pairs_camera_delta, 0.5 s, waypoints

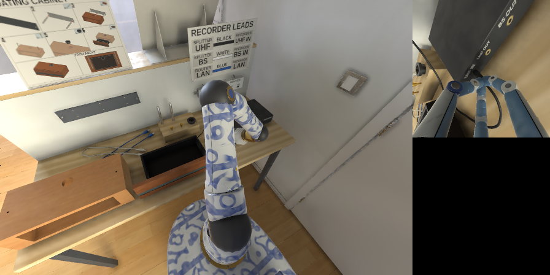R 145 2 922, -33 8 94, 38 92 6, 0, tips 0 -2 144, 6 5 146, -8 4 147. Base. Camera 1522, 0 -66 -75

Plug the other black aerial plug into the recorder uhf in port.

position x=+0 y=+2 z=-1 rotation rx=+0.4 ry=-0.3 rz=+0.2 grip=+1 thumb thumb_x=+0 thumb_y=-1 thumb_z=-3 index index_x=-7 index_y=-6 index_z=-9 middle middle_x=+8 middle_y=-5 middle_z=-9 | base forward=+0 left=+0 turn_left=+0.0
